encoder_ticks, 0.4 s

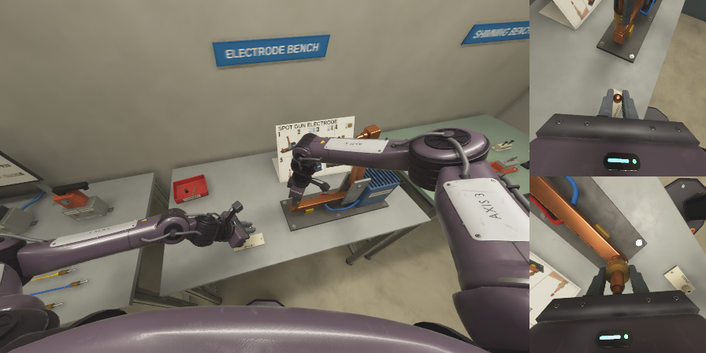R joints 89 19 -118 74 -63 6 -99, 542 -117 133, 0 -1 -100, -92 40 0, 40. L joints 41 60 -80 123 -25 -29 -115, 401 64 152, 39 -52 -76, -80 -60 0, 15. Torso joints 938. Base. Head 2 50. Camera 135 4 765, 64 2 -77, 3 -100 0
3065,2260,706,2888,1334,2121,916,40,2511,2733,1139,3448,1763,1723,736,15,938,0,0,2048,2069,2616

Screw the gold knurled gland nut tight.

2992,2286,833,2867,1255,2036,1445,30,2511,2734,1138,3450,1765,1722,735,0,938,0,0,2048,2069,2616
